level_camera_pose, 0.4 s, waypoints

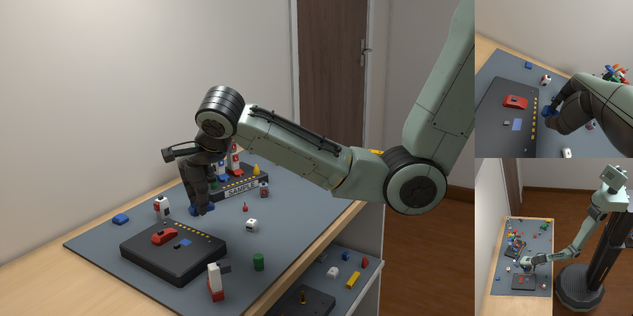R -117 382 738, -2 100 4, -44 -4 90, 9, tips 20 37 149, 21 77 150, 8 54 76, -13 51 68. Base. Camera 476, -3 36 93, 100 8 0
R471595434498600504456496590009t500500500i500500500m500500500r500500500 B500500500

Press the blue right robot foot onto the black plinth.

R463597419496600503426496567000t502519494i503482495r500499500
